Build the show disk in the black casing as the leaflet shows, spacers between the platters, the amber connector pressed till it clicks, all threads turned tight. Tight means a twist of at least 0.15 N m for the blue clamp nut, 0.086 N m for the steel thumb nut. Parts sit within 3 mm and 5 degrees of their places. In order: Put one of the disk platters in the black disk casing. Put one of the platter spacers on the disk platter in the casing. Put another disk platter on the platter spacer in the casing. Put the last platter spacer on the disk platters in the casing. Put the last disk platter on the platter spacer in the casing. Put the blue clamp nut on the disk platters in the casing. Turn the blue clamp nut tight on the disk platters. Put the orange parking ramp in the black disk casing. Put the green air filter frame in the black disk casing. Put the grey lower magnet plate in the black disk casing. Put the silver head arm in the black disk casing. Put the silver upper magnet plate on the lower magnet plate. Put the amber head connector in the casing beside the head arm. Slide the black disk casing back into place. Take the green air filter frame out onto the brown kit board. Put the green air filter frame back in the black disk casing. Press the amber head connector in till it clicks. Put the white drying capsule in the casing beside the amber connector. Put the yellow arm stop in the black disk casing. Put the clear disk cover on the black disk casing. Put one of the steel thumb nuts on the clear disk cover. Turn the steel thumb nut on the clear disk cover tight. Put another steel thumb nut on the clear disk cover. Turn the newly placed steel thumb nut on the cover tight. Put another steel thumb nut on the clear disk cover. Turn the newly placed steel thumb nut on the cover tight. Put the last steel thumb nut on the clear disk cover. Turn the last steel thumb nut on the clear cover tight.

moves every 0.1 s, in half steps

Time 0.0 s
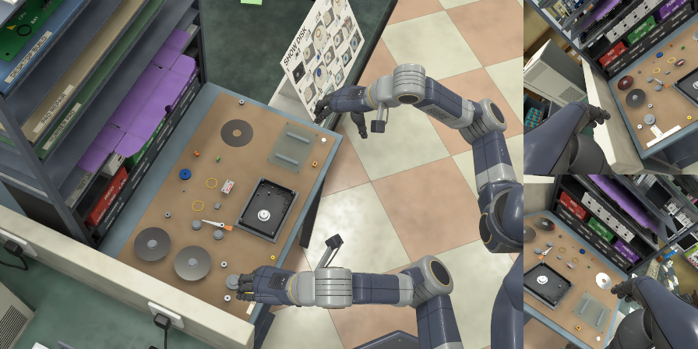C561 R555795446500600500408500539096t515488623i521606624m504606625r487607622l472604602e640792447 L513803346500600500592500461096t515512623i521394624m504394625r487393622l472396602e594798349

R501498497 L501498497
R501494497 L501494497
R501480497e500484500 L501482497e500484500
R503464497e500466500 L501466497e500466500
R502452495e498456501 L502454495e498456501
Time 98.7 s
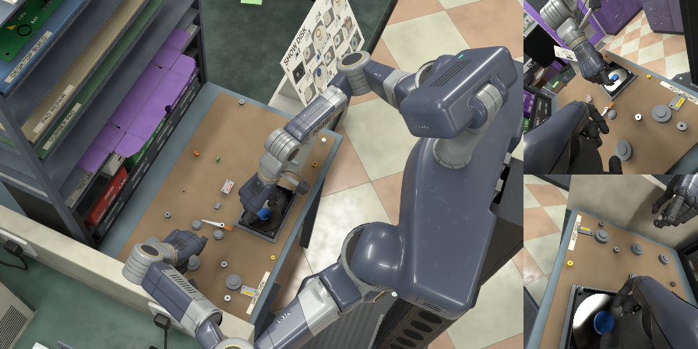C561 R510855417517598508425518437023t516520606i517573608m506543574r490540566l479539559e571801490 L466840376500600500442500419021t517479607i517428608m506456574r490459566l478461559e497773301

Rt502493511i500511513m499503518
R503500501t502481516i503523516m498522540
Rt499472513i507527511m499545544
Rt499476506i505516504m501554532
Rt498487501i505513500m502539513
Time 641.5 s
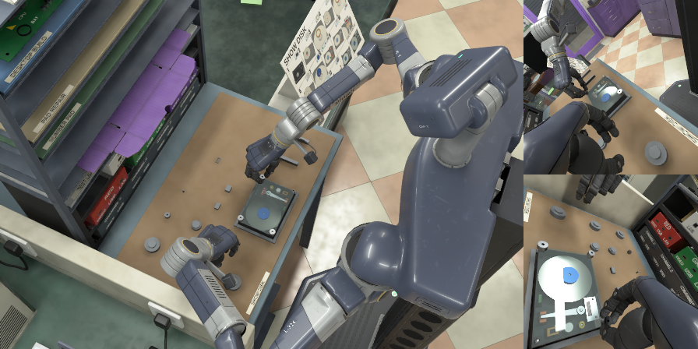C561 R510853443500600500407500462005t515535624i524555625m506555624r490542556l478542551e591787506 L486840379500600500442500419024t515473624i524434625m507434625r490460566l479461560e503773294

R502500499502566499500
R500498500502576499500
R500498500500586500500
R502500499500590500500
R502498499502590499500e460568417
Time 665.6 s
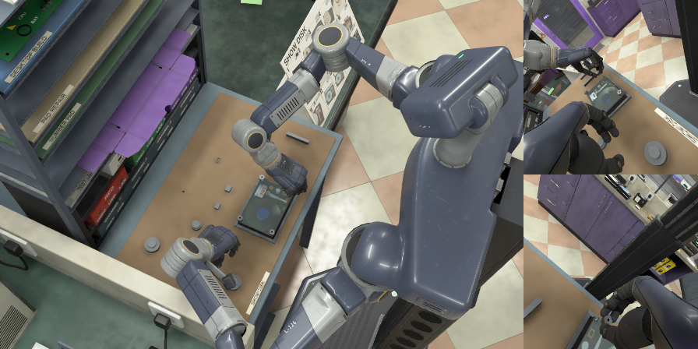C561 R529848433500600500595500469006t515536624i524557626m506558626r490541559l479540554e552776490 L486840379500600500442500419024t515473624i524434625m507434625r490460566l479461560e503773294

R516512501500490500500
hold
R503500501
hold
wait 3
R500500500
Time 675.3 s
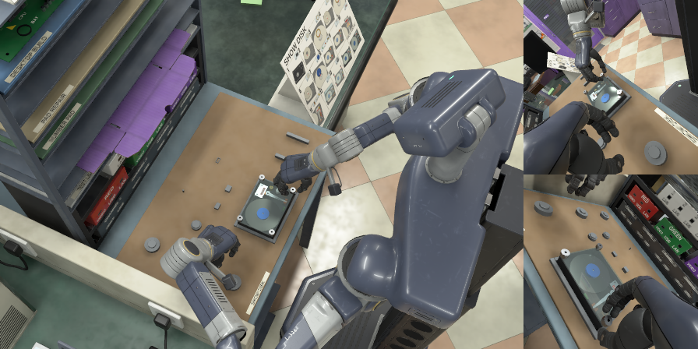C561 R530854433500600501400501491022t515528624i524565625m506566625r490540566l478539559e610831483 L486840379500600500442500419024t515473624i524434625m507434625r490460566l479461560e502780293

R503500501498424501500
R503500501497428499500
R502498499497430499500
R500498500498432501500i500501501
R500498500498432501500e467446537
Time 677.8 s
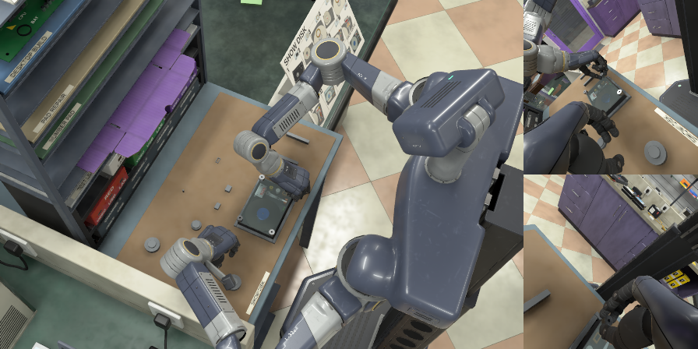C561 R530853433500600501597500477005t515536624i524555626m506557625r490540564l479539558e552789490 L486840379500600500442500419024t515473624i524434625m507434625r490460566l479461560e503780293

R504500500500568500500m499495498r500500497
R504498500500592500500r500500497l500500498
R504498500499602503500i499494498r500500497l500500498
R503500501499604503500e598528545
R502500499500604500500t503511497r500501497l500501498
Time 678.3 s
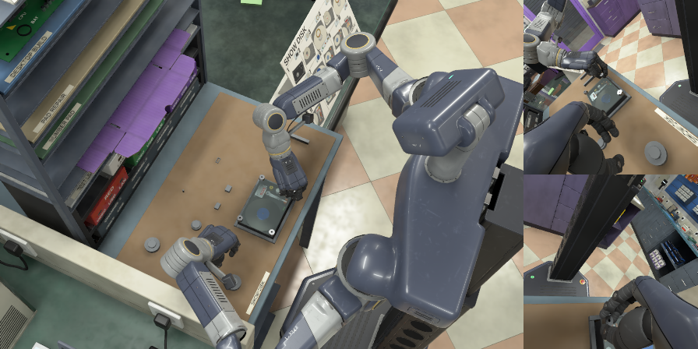C561 R530853433500600501543501410005t514536624i525555626m506557626r490540560l479540554e572796502 L486840379500600500442500419024t515473624i524434625m507434625r490460566l479461560e503780292

R502500499500602500500t503512496i498493497m500495497l500501498e599518529
R503498501498596501500t503510497i498494498m500495498r500501497l500501498
R503498501498592501500l500501498
R502500499500586500500t503511497i498493498m500495498r500501498e570504509
R502500499501580502500t503512496i498491497m500494497l500501499
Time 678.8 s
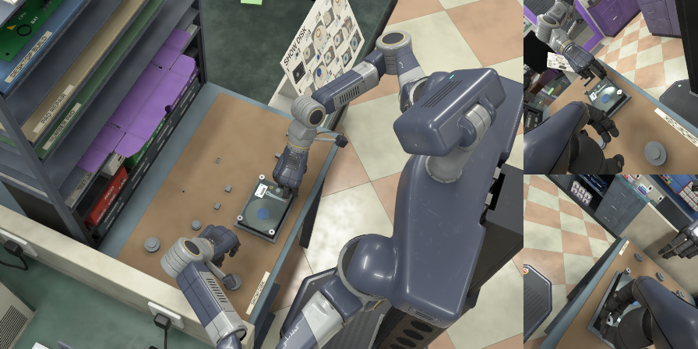C561 R530854433500600501458501409005t514536624i524555626m506557626r490541557l478541551e596800507 L486840379500600500442500419024t515473624i524434625m507434625r490460566l479461560e503780293

R503500501500576500500t503513496r499502499
R503500501500572500500m500494497
R502500499500568500500
R500500500500568500500
R501500502500568500500
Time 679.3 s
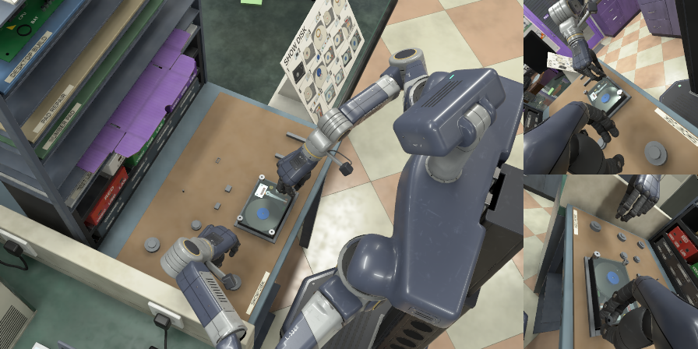C561 R530854433500600500414500450004t514536624i525554626m506557625r490543556l478542551e607810502 L486840379500600500442500419024t515473624i524434625m507434625r490460566l479461560e502780293

R501500502503572501500
R500500500503578501500t505513496
R500498500500584500500
R501498502500586500500
R501500502503580501500
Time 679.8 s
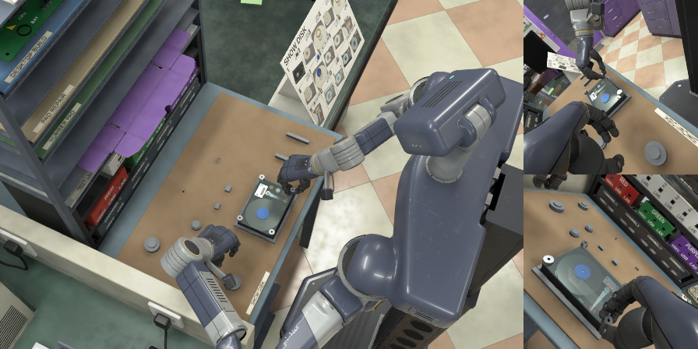C561 R530853433499600499404500529005t515535624i525554626m506556625r490543556l478542551e605833482 L486840379500600500442500419024t515473624i524434625m507434625r490460566l479461560e502779293

R501500502502550499500
R503500501502518499500
hold
Rt503510497i497493497m500497498
hold
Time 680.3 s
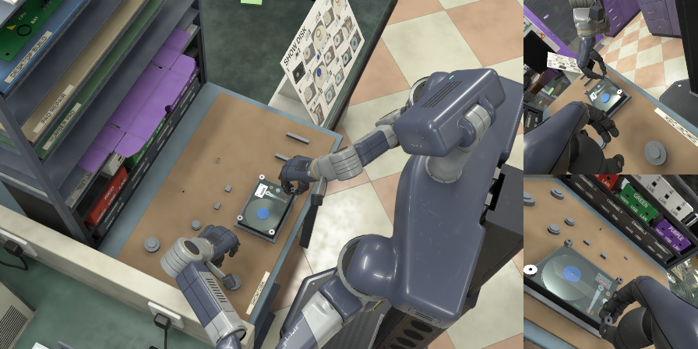C561 R530853433500600500410500543005t515535624i524554626m506556625r490543556l478542551e602838473 L486840379500600500442500419024t515473624i524434625m507434625r490460566l479461560e502779293

hold
R503500501500496500500t502505499i499496499m500498500
R503500501500490500500t500501500i501500500m500499500
R503500501500478500500t500499500i501501500m500501500
R503500501500464500500t500498500i500502500m500503500
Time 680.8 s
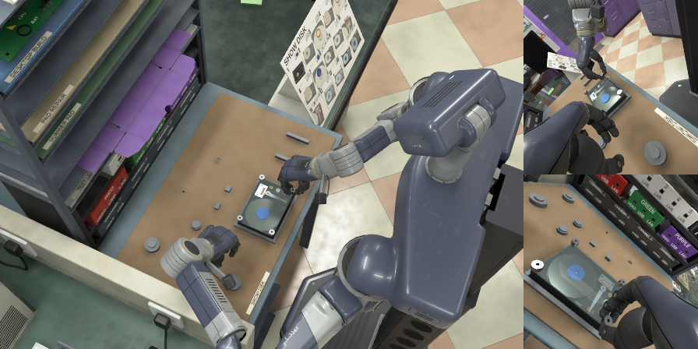C561 R530853433500600500406500535007t515534625i525556626m506557625r490543556l478542551e603836477 L486840379500600500442500419024t515473624i524434625m507434625r490460566l479461560e502779293

R503500501500440500500t500496500i500504500m500504500
R503500501500420500500t500492500i499511500m500509500r500499502l500499501
R504500500500416500500t500493499i500513499m500506500r501497503l501498505
R504500500500422500500t500498500i500511499r500498506l500499503
R502500499499428498500t500501500i499507499r500499504l501499505e495420560
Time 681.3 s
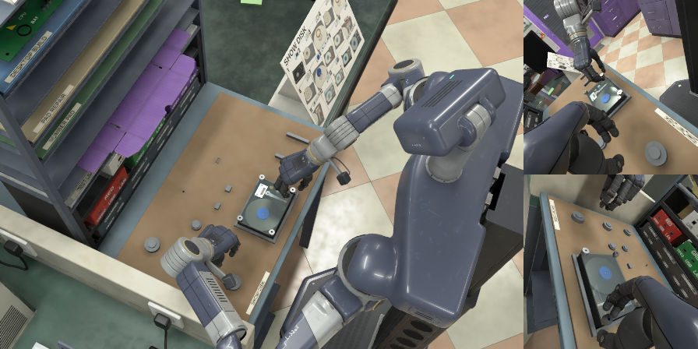C561 R531854433500600502407501462025t515527625i524569625m506565625r490540560l478540555e608816498 L486840379500600500442500419024t515473624i524434625m507434625r490460566l479461560e502780293

R501500497497432499500i499502499l501499504
R502498499498434501500i499499500r500500502
R500498500498432501500i500496501r500500502l500499502
R500498500498430501500i500496501r500500502l500500502
R500498500498428501500r500500502e453470508
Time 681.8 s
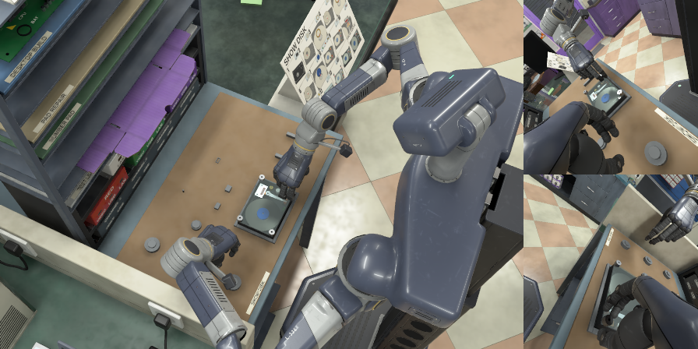C561 R531854433500600501444501417023t515528625i524567625m506565625r490540564l478539559e599796509 L486840379500600500442500419024t515473624i524434625m507434625r490460566l479461560e502779293

R502500499500422500500i500498500r500500502
R501500497500414500500r500500502
R502498499499406498500
R502498499499400498500e405494476
R502500499500396500500
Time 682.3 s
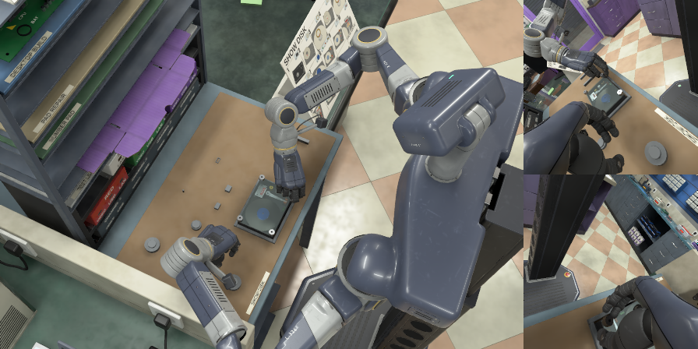C561 R530853433500600501533501406022t515528625i524565625m506565625r490540566l478539560e580795505 L486840379500600500442500419024t515473624i524434625m507434625r490460566l479461560e503779293

R502500499500394500500e395482458
R504500498500394500500
R502498499500398500500t500505500i500496500m500496500e408476448
R502500499500412500500t500506500i500495500m500495500
R502500499502430499500t500506500i500495500m500495500
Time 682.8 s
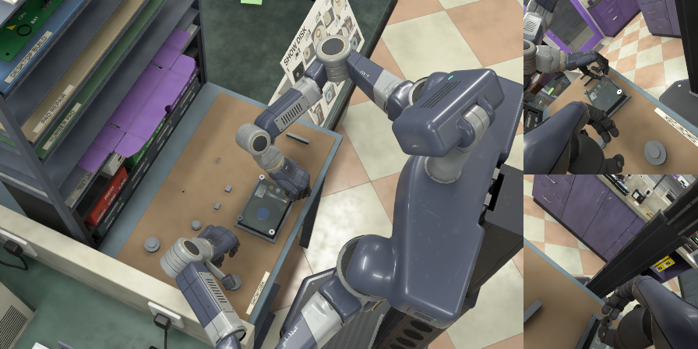C561 R530853433500600500595500469014t515532625i524561626m506561625r490540566l478539560e555790493 L486840379500600500442500419024t515473624i524434625m507434625r490460566l479461560e503780292

R503500501502454499500t500506500i500494500m500495500
R503500501500472500500t500501500i500495500m500495500e479488483
R503500501501484502500i500494500m500495500
R503500501501492502500t499500499i500494500m500499500
R503500501500500500500t500508498i500498499m500498499l500500499
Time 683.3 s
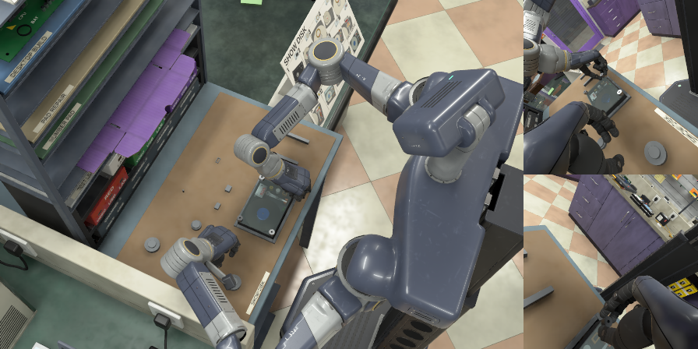C561 R530853433500600501599500490009t516532625i524556626m506557626r490540566l478539560e550788489 L486840379500600500442500419024t515473624i524434625m507434625r490460566l479461560e503780292

R503500501500508500500t500514496i499497498m500496498r500500497l501500497
R502500499500524500500t501516495i498496497m500495497
R503500501500544500500t500512496i499496498r500500497
R504500500499570503500t500511497r500500497l501500497e548514537
R504498500499592503500m499495498
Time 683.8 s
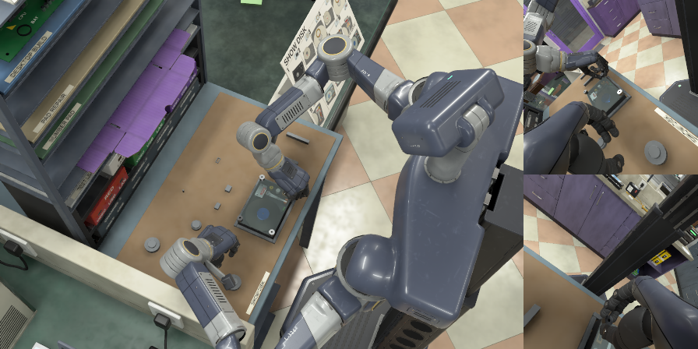C561 R530854433499600501586501449006t515535624i524556625m507557625r490540562l479539556e556790494 L486840379500600500442500419024t515473624i524434625m507434625r490460566l479461560e503779292

R504498500498602501500t502511497r500500497e588524552
R503498501500604500500r500500497l500500498e595518549
R504500500500604500500t503512496i498495498m500494497l500500498
R502500499500604500500t503513496i498494498m500493497r500501497l500500498e603512536
R502498499498600501500l500501498
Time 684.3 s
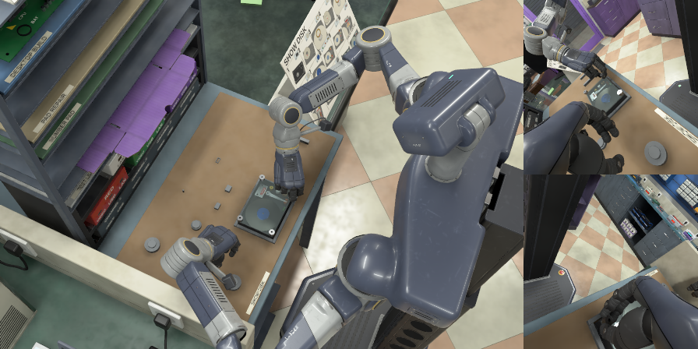C561 R530854433500600501504501400005t515536624i524556625m506557625r490540558l479539553e582795506 L486840379500600500442500419024t515473624i524434625m507434625r490460566l479461560e503779292

R503498501499592503500
R502498499501584502500t503513496r500501499e565494512
R502500499500578500500l500501499
R502500499500574500500
R502500499500570500500r499501499l500501499
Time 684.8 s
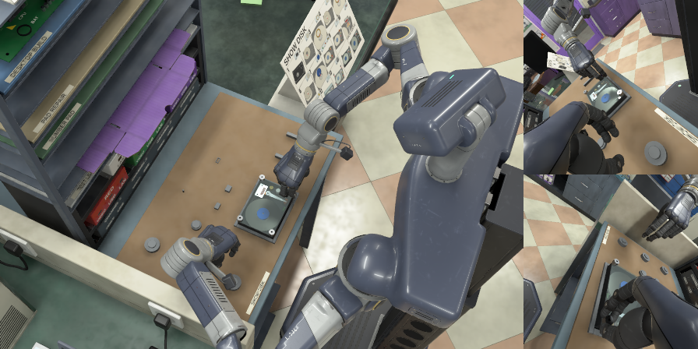C561 R531854433500600501434501425005t515536624i524556625m506557625r490541557l478541551e600796509 L486840379500600500442500419024t515473624i524434625m507434625r490460566l479461560e503779293

R502500499500568500500
R503500501500566500500
R501500502500568500500
R500500500500572500500
R500498500501580502500
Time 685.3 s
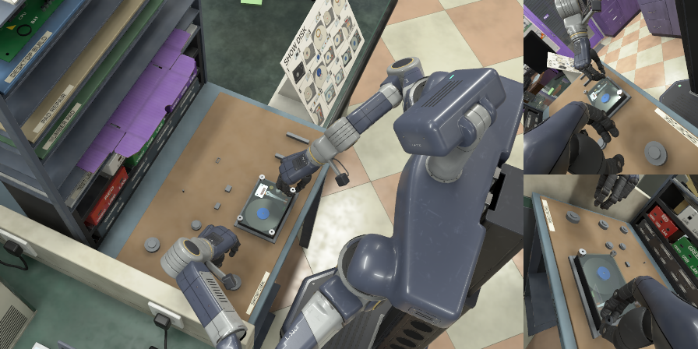C561 R531854433500600500402500481005t515536624i524556625m506557625r490542556l478542551e607815499 L486840379500600500442500419024t515473624i524434625m507434625r490460566l479461560e502779293

R501498502503588501500
R501500502502588499500
R500500500502578499500
R503500501502548499500
hold
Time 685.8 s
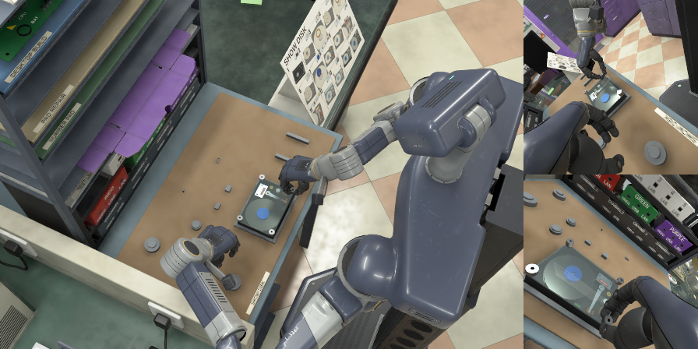C561 R530853433500600500410500543005t515536625i524556625m506557625r490542556l478542551e600836477 L486840379500600500442500419024t515473624i524434625m507434625r490460566l479461560e502779293

R501500502502502499500
hold
hold
R503500501500496500500t503510497i499495498m500495498r500501500
R503500501500490500500t501504499i500498499m500498499
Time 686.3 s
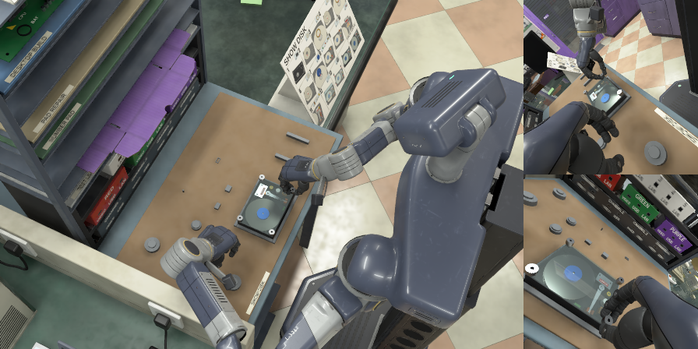C561 R530854433500600500409500541006t516536625i524556625m507557625r490542556l478542551e600836476 L486840379500600500442500419024t515473624i524434625m507434625r490460566l479461560e502779293

R503498501500480500500t500499500i500501500m500501500r500499500
R503498501500466500500t499498500i500502500m500502500r500499500
R503500501500440500500t500497500i500503500m500504500
R502500499500418500500t500496500i500504500m500505500
R504500500500414500500t499494499i500507500m500507500r500499502l501498502
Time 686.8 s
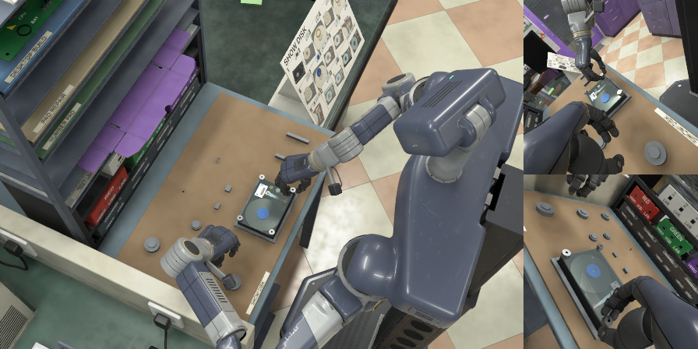C561 R530854433500600501401500490015t516531625i524560625m507561625r490541556l478542551e605824492 L486840379500600500442500419024t515473624i524434625m507434625r490460566l479461560e502779293

R504500500498422501500t499496499i500507500r500499506l501498505
R502500499498428501500m500503500r500499505l500499504
R502500499499432498500i500504500l500499503
R502500499499434498500r500500502l500500503
R500500500498434501500i499501500r500500502l500500503
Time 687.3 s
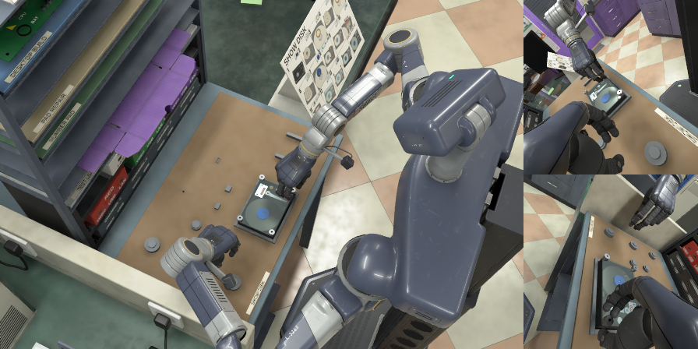C561 R531854433500600501428501430023t515528624i524567625m507565625r490540562l478539556e602798508 L486840379500600500442500419024t515473624i524434625m507434625r490460566l479461560e502779293

R501500502498432501500r500500502l500501503e457438517
R501500502500428500500t500501500i500499500r500500502l501500502
R502500499500422500500r500500502
R501498497499414498500r500500502
R503498497499406498500i500499500l500500501
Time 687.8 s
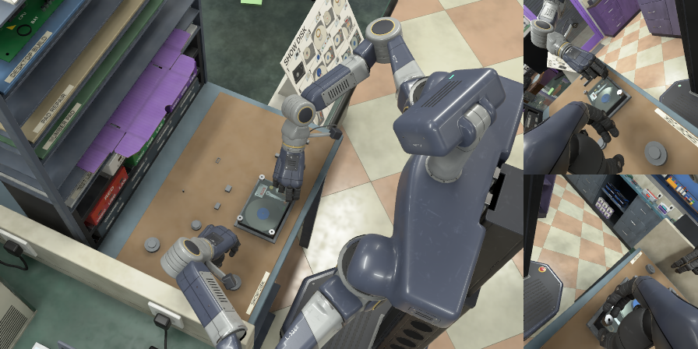C561 R530854433500600501494501400022t515529624i524566625m506565625r490540565l479539559e588790509 L486840379500600500442500419024t515473624i524434625m507434625r490460566l479461560e503779293

R504500498500400500500r500500501
R502500499500396500500e400496465
R501500497499394498500
R502500499500392500500e399482448
R502500499500396500500t500503500i500497500m500496500
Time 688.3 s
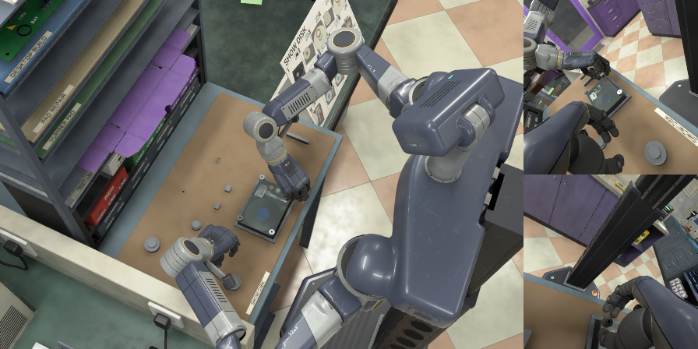C561 R530854433500600500581500442022t515529624i524565625m507565625r490540566l479539560e563789499 L486840379500600500442500419024t515473624i524434625m507434625r490460566l479461560e503779293

R502498499502412499500i500496500m500495500e426480448
R503498501502432499500t500503500i500496500m500495500
R503500501500452500500t500503500i500496500m500495500
R503502501500470500500t500503500i500496500m500495500
R503500501501484502500t500501500i500496500m500495500
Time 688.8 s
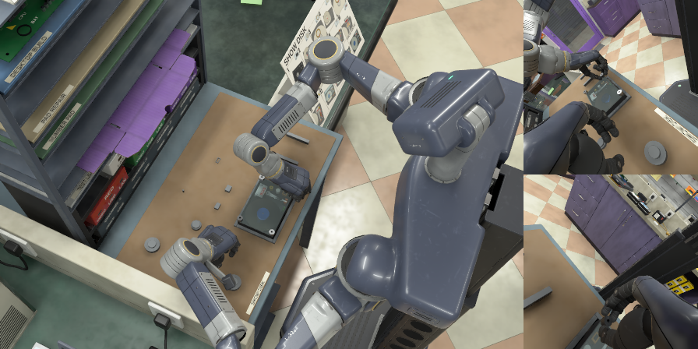C561 R530854433500600500599500488011t515533624i524559625m507557626r490540566l479539560e550787489 L486840379500600500442500419024t515473624i524434625m507434625r490460566l479461560e503779292

R503500501501492502500t500498500i500496500m500495500
R503500501500500500500i500495500m500500499e497494499
R503500501500510500500t500501500i500499500m500498499
R501500502500526500500t500506499i499499499m499497498r500500499l500500499
R501500502500542500500t501510498i499497498m499494498r500500497l500500497
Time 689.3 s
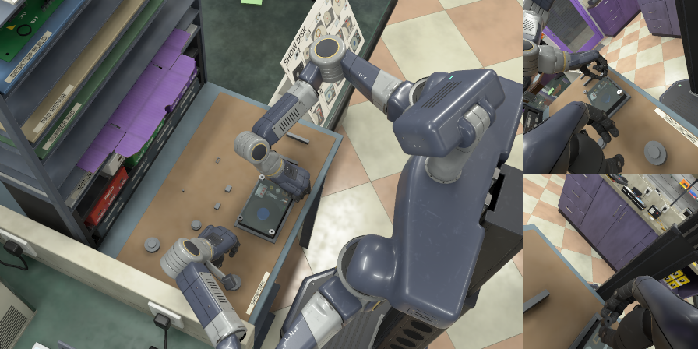C561 R530854433500600500597500477009t515533624i523557625m506556625r490540565l478540559e551786490 L486840379500600500442500419024t515473624i524434625m507434625r490460566l479461560e503780293

R501500502501570502500t501508498m500495498l501500497e550512541
R503500501501594502500t501507498m500495498r500500497
R505498502498604501500t501508498i499496499m500495498r500500497l501501498e587518555
R503498503498606501500t502509498i499496499m499493497l501500498
R501500502501608502500t504511497m499490495r500500497l500500498e600512544
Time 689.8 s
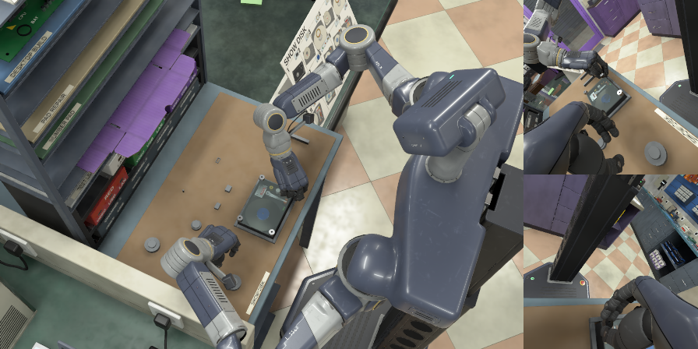C561 R531853433501600501551500414008t512533624i523554624m507559627r490540561l479540556e570791503 L486840379500600500442500419024t515473624i524434625m507434625r490460566l479461560e503779292

R498502501501606502500t504512497m499490496r500500497l500500498
R494502501499602503500t503512496i500499499l500500498e592498528
R490502502500596504500m498488495r500501498l500501498
R487502506502588504500t500510497i500498500m497486495r500501498l500501498
R492502506501580502500t500506498l500501498 L498502501500498500500
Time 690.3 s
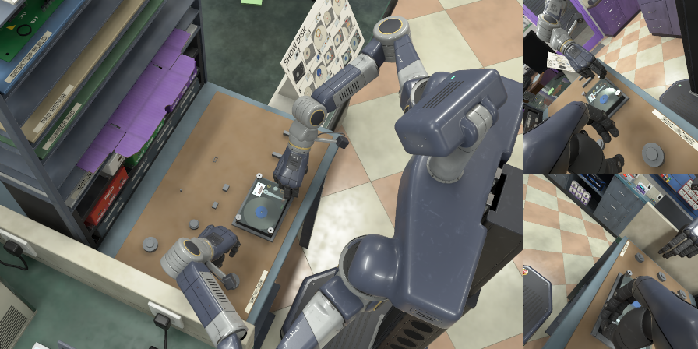C561 R531854433501600500463501407000t517542622i523553624m507555626r490541558l478541552e593790510 L486840379500600500442500419024t515473624i524434625m507434625r490460566l479461560e502780293

R499500503501574502500r500501499
R502500504501570502500i499497499l500501499
R503502505501566502500m500491496r499502499
R503502507503566501500i499497499
R503502507503568501500t500505499
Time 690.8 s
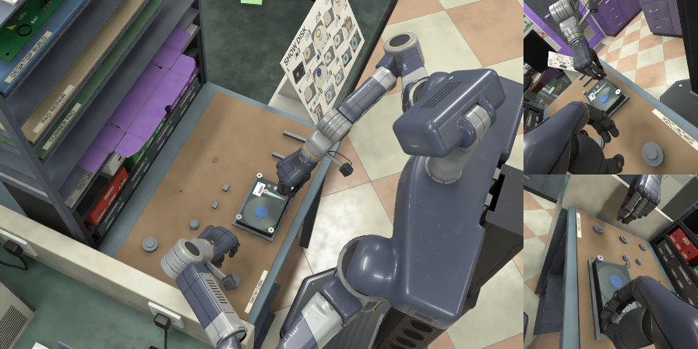C561 R530853432500600499411500454000t516542622i523552624m508556627r490543556l478542551e603801507 L486840379500600500442500418024t515473624i524434625m507434625r490460566l479461560e503780292

R503502507503572501500
R504502509504582498500
R505502511504590498500
R505502511502590499500
R507502510502582499500
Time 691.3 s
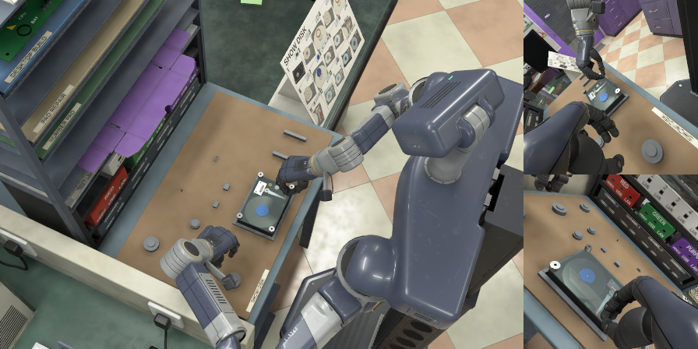C561 R529853432499600499404499529000t516543622i523552625m508558627r490543556l478542551e601828487 L485840379500600500442500418024t515473624i524434625m507434625r490460566l479461560e503779292

R510502508504552498500
hold
R511502504
hold
hold
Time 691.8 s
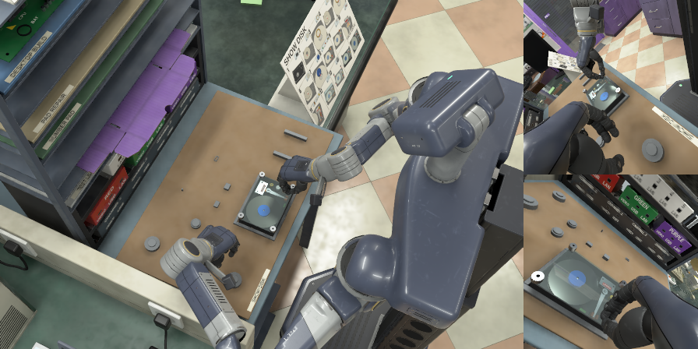C561 R529853432499600500410499543000t516543622i523553625m508558627r490543556l478542551e597834479 L485840379500600500442500418024t515473624i524434625m507434625r490460566l479461560e503779292

Rt500499499i500501499m498494496r500499502l500499501
Rt499491501i501508500m499502497r500499503l501499503
Rt499485502i501512500m499508498r500498508l501497506
Rt499486502i501512501m499507498r500499505l501498507
Rm499505499 L503498501
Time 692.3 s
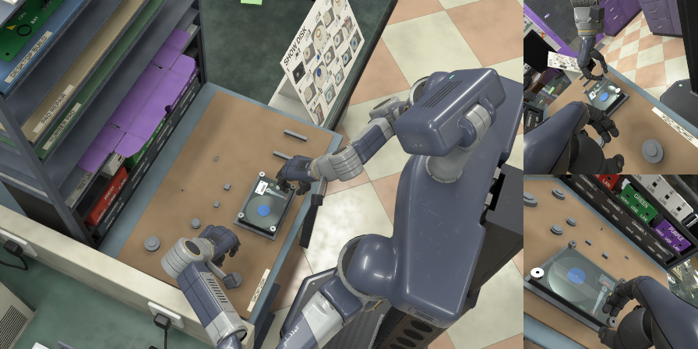C561 R531853433500600500410500543021t515529624i524565625m507566625r490541563l479539558e598834479 L486840379500600500442500418024t515473624i524434625m507434625r490460566l479461560e503779292

Ri500503501m499503500r500500502
Rm499500500l500500501
Rr500500502
R503492501m500499500r500500502
R503482501
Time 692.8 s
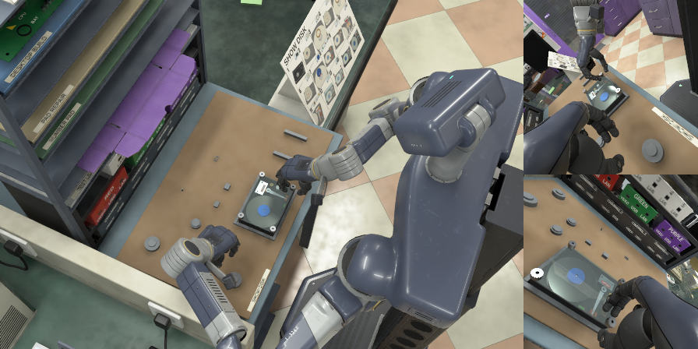C561 R530852433500600501410500543024t515527624i524566626m506567625r490540565l478539559e597834479 L486840379500600500442500418024t515473624i524434625m507434625r490460566l479461560e503779292

R502476499
R504474498
R504482500
R503494501
hold
hold
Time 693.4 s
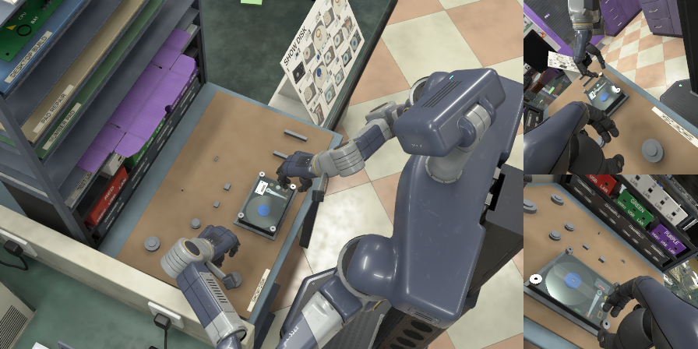C561 R531848433500600501410500543024t515527624i524566626m506567625r490540566l478539559e595835477 L486840379500600500442500418024t515473624i524434625m507434625r490460566l479461560e503779292

R502498510500488500500t500501500i500498500
R504498518498472501500t501506499i499496499m500498499r500500499l501500499e531470552
R504500514498442501500t500501500i500498500m500499500r500499500l501500500e549442578
R503500505500416500500t501505499i500497499m500497499r500500499l500500499
R504498500500404500500t500498501i500502500m500500501r500500501l500500501
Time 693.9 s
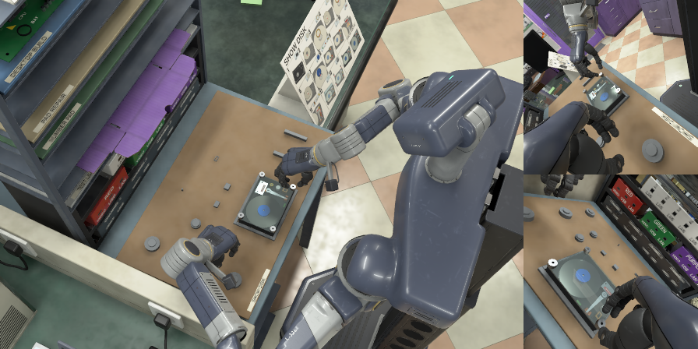C561 R531848435500600501400500503019t515530624i524563625m506565624r490540565l479539559e604824492 L486840379500600500442500418024t515473624i524434625m507434625r490460566l479461560e503780292

R504500500499400498500i500502500
R502500499497402499500
R500498500496406502500
R498496501496408502500e467430533
R498496501498408501500
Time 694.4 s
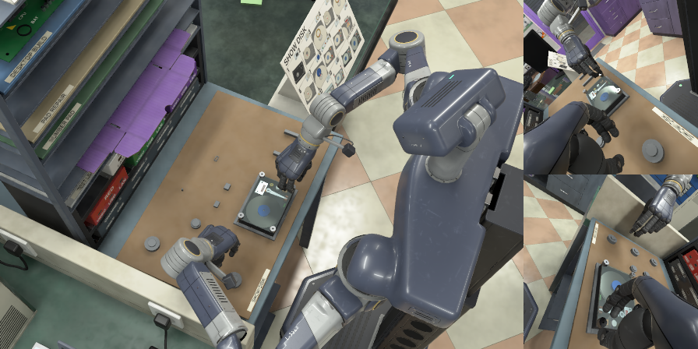C561 R531848436501600501437501423022t515529624i524565625m506565625r490540566l479539560e604798508 L486840379500600500442500418024t515473624i524434625m507434625r490460566l479461560e503780292

R499496498498406501500
R501498497498404501500
R501500497498402501500
R501500497500400500500e403490481
R502498499500400500500
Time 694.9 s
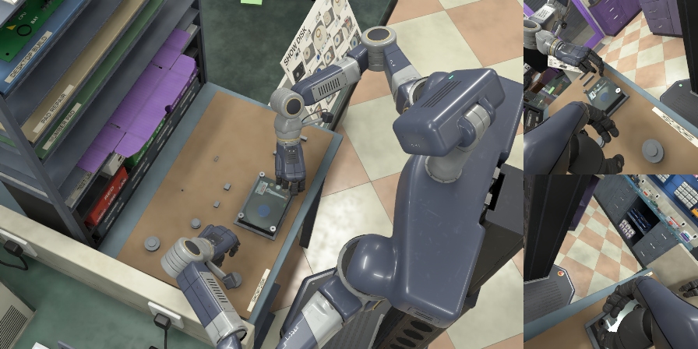C561 R531848436500600500513500401022t515529624i524565625m506565625r490540566l479539560e582795506 L486840379500600500442500418024t515473624i524434625m507434625r490460566l479461560e503780292

R502498499500400500500e398478466
R502500499500402500500
R502500499500402500500e411476455
R502500499500402500500
R502500499503402501500e420446451
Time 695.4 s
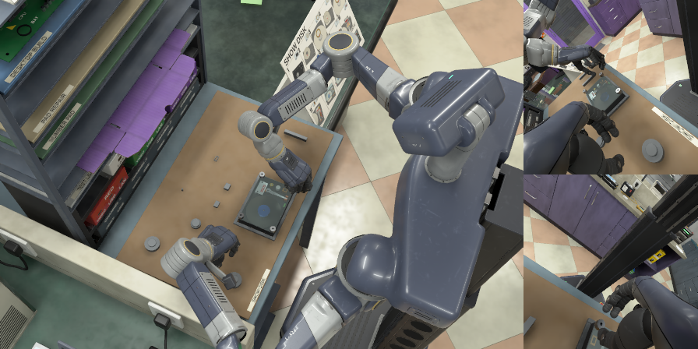C561 R531848435500600499592500462022t515529624i524565625m506565625r490540566l479539560e558790495 L486840379500600500442500418024t515473624i524434625m507434625r490460566l479461560e503779292

R502508499503430501500e439434462
R503516501500472500500e471464480
R503522501e492496493
R503524503
R503516503
